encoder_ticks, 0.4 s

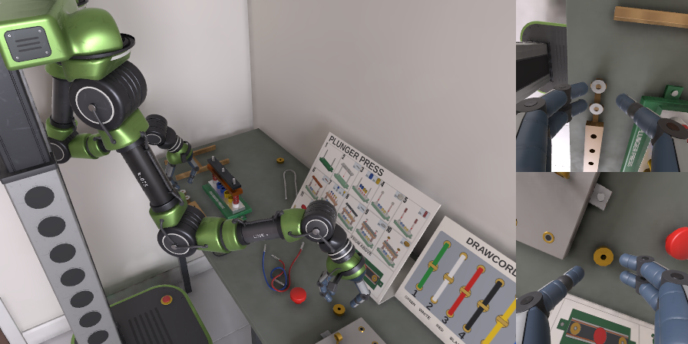R joints 42 11 100 -11 -72 -164, 446 -577 834, 0 0 -100, -53 85 0, 42, tips 0 -30 145, 12 29 146, -12 29 147. L joints -38 -28 136 -23 -78 -143, 296 103 831, -4 0 -100, 100 1 -4, 33, tips 0 26 146, 12 -25 146, -12 -25 146. Torso joints 594. Base. Camera -43 -1072 1679, 39 72 -57, 87 -50 -4
2527,2171,3180,1927,1232,181,42,0,-30,145,12,29,146,-12,29,147,1619,1727,3596,1787,1165,422,33,0,26,146,12,-25,146,-12,-25,146,594,0,0,2048

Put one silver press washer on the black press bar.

2527,2171,3180,1927,1232,181,42,0,-30,145,12,28,146,-12,29,147,1621,1717,3565,1785,1210,432,28,0,23,144,12,-24,146,-12,-23,146,594,0,0,2048
